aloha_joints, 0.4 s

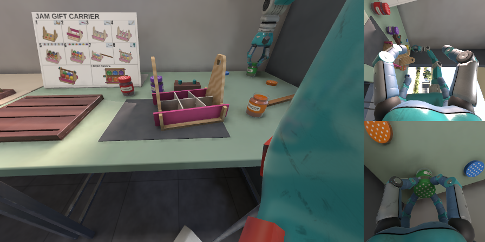R joints 78 97 -126 50 -40 61 157, 295 -799 46, 3 -4 -100, 90 -42 4, 35, tips 0 -23 121, 24 0 121, 0 26 122, -25 0 122. L joints 30 24 -27 124 77 -44 -160, 388 -18 216, 18 -98 0, 70 12 71, 91, tips 0 52 123, 52 0 123, 0 -52 123, -53 0 123. Torso joints 397. Base. Head -49 38. Camera 133 -64 184, 52 -60 -61, -75 -66 0
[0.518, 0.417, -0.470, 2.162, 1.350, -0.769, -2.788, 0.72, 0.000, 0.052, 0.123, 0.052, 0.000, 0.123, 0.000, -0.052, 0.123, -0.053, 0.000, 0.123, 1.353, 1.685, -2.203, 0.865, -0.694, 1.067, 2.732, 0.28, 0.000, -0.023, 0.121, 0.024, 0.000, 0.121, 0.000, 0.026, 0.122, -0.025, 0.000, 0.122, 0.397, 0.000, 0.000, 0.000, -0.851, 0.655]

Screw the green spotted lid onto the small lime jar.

[0.521, 0.415, -0.471, 2.160, 1.347, -0.770, -2.784, 0.72, 0.000, 0.053, 0.123, 0.052, 0.000, 0.123, 0.000, -0.053, 0.123, -0.053, 0.000, 0.123, 1.350, 1.682, -2.205, 0.868, -0.693, 1.066, 2.742, 0.16, 0.000, 0.008, 0.100, -0.019, 0.000, 0.087, 0.000, -0.018, 0.087, 0.018, 0.000, 0.089, 0.396, 0.000, 0.000, 0.001, -0.850, 0.655]
